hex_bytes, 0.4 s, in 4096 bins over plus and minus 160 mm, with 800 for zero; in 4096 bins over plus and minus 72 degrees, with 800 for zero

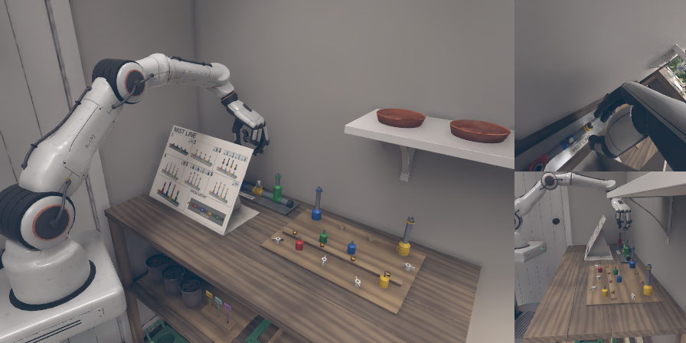R -27 440 1178, -8 100 2, 99 8 -15, 42, tips 21 35 177, 34 98 178, 9 98 178, -14 57 94, -30 56 84. Base. Camera 639, 1 41 91, 100 -2 0

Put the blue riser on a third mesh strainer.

594C1975A7E47FA779B1C800800800800800800800800800800800800800800800800800800
